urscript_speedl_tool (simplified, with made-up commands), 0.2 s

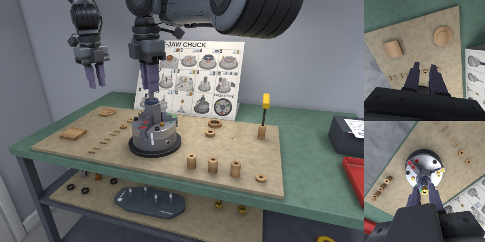R -89 188 622, 0 100 0, -58 0 82, 22. L -292 222 776, 0 100 0, 68 0 73, 24. Base. Camera 382, -1 43 90, 100 2 0

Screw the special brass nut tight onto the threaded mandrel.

right: speedl(in_tool([0.000, 0.000, 0.000, 0.01, 0.00, -2.21]), a=5)
right: rq_move(194)
left: speedl(in_tool([0.000, 0.000, 0.000, 0.00, 0.00, 0.00]), a=5)
left: rq_move(191)
set_base([0.000, 0.000, 0.00])
